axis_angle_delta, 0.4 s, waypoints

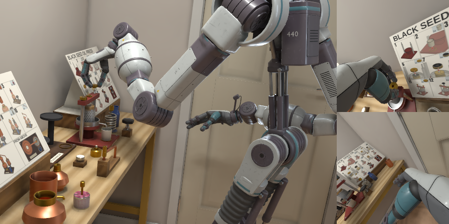R 390 -166 67, 37 83 -42, 87 -46 -16, 119, tips 21 -14 152, 30 130 154, 6 130 154. L 715 182 233, 0 0 -100, -57 -82 0, 20, tips 22 -37 153, 34 -76 155, 8 -77 155. Base. Camera -663 1419 634, 59 -76 -26, -77 -63 11

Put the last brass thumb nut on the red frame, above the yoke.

right position: 0.0 0.0 0.0; rotation: 0.29 -0.96 0.05 0.1; thumb: 0.0 0.0 0.0; index: 0.0 0.0 0.0; middle: 0.0 0.0 0.0
left position: 0.0 0.0 -0.3; rotation: -0.57 -0.30 0.76 0.2; gripper: 0.5; thumb: 0.0 -1.2 -0.3; index: -0.1 0.5 -0.1; middle: 0.0 0.6 -0.2
base: 0.0 0.0 0.0
